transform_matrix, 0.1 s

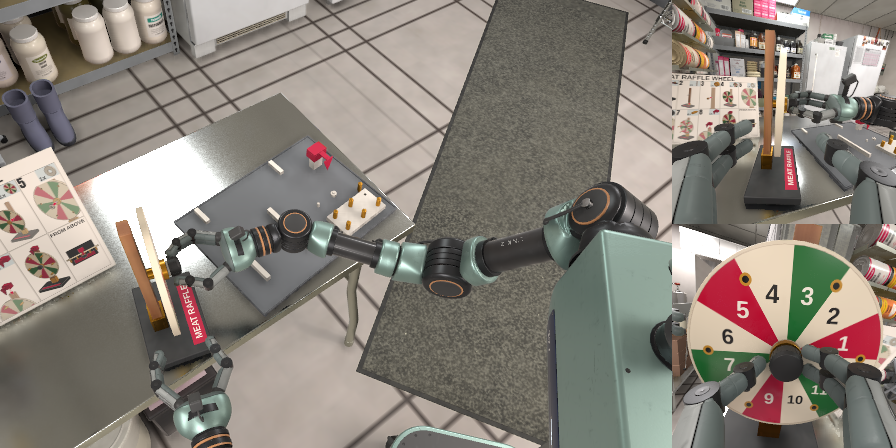R 771 -145 212, 82 57 0, 55 -80 22, 38, tips 0 -28 146, 12 27 147, -12 27 147. L 695 16 216, 57 -82 -4, -82 -57 0, 69, tips 0 44 146, 12 -42 147, -12 -42 147. Base. Camera 438 333 1127, 6 -58 -81, -98 -20 8
right matrix: -0.129 0.555 0.822 0.771 0.179 -0.802 0.570 -0.145 0.975 0.221 0.005 0.212; gripper: 0.038; thumb: 0.000 -0.028 0.146; index: 0.012 0.027 0.147; middle: -0.012 0.027 0.147
left matrix: 0.022 -0.824 0.567 0.695 -0.028 -0.567 -0.823 0.016 0.999 0.003 -0.036 0.216; gripper: 0.069; thumb: 0.000 0.044 0.146; index: 0.012 -0.042 0.147; middle: -0.012 -0.042 0.147
base: 0.000 0.000 0.000

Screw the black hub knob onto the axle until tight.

right matrix: -0.390 0.420 0.820 0.772 0.544 -0.613 0.573 -0.146 0.743 0.669 0.010 0.212
left index: 0.012 -0.043 0.147; middle: -0.012 -0.043 0.147
